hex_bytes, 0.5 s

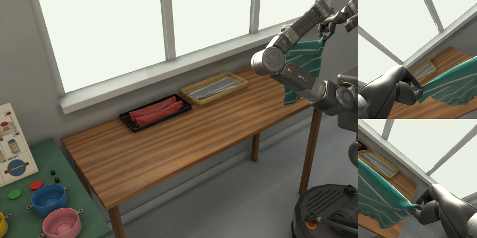R 655 615 1568, -8 99 12, -56 -15 82, 0, tips 16 39 123, 16 54 124, 7 46 63, -10 43 56, -22 42 51. L 453 582 1432, -9 99 13, 56 16 -81, 0, tips 16 -38 123, 17 -54 124, 7 -45 63, -10 -43 56, -22 -42 51. Base. Camera 937, -3 55 83, 100 6 0

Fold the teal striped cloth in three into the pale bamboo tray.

8016B97E292A80F804FFF8008008008008008008008008008008008008008008007F89587CE6B87FA800FFF800800800800800800800800800800800800800800800800800800
